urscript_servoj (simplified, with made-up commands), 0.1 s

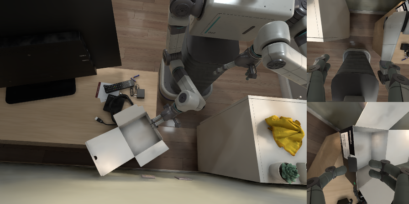R joints 20 -3 -17 112 -40 -98 61, 578 -310 97, 35 -52 -78, 44 -64 63, 45, tips 0 -32 130, 12 30 131, -12 30 130. L joints 106 19 -68 114 -84 110 6, 381 -5 347, 0 0 -100, 0 -100 0, 126, tips 0 75 145, 12 -74 147, -12 -74 147. Torso joints 114. Camera 758 -394 967, -33 7 -94, -5 99 9
right: servoj([0.3550, -0.0498, -0.2974, 1.9529, -0.6922, -1.7191, 1.0618])
right: rq_move(164)
right: set_thumb([0.000, -0.032, 0.130])
right: set_index([0.012, 0.030, 0.131])
right: set_middle([-0.012, 0.030, 0.130])
left: servoj([1.8447, 0.3263, -1.1954, 1.9839, -1.4635, 1.9191, 0.0980])
left: rq_move(0)
left: set_thumb([0.000, 0.075, 0.145])
left: set_index([0.012, -0.074, 0.147])
left: set_middle([-0.012, -0.074, 0.147])
set_torso([0.114])

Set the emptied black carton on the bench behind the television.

right: servoj([0.3245, -0.0373, -0.2827, 1.9033, -0.6757, -1.6424, 1.0967])
right: rq_move(165)
right: set_middle([-0.012, 0.030, 0.131])
